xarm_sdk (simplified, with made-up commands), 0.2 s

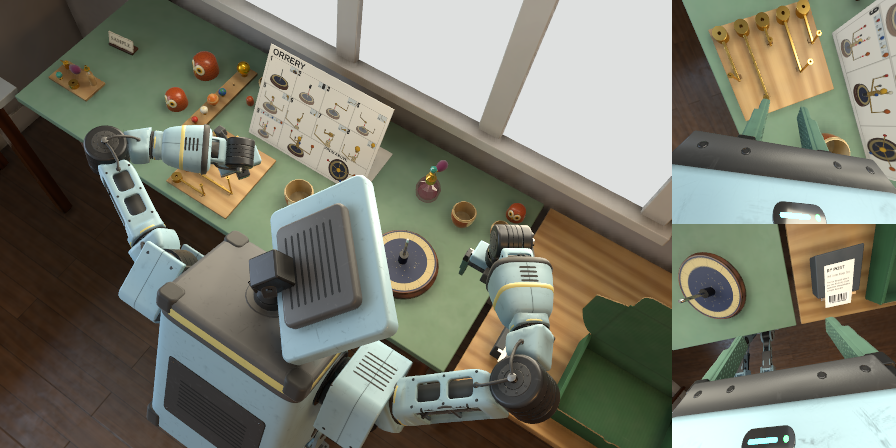R 447 -339 301, -1 0 -100, 0 -100 0, 110. L 438 398 159, 23 36 -90, 85 -53 0, 40. Base. Camera -227 -344 1635, 40 25 -88, 55 -83 2
right.set_servo_cartesian([447.1, -339.4, 300.5, -179.9, 0.8, -0.1])
right.set_gripper_position(850)
left.set_servo_cartesian([438.2, 397.6, 159.1, -180.0, -25.2, 57.9])
left.set_gripper_position(308)
base.move(0.0, 0.0, 0.0)

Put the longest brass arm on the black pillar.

right.set_servo_cartesian([447.2, -339.4, 301.6, -180.0, 0.7, -0.1])
left.set_servo_cartesian([439.4, 450.2, 146.0, -180.1, -25.7, 65.9])
base.move(0.0, 0.1, 0.0)
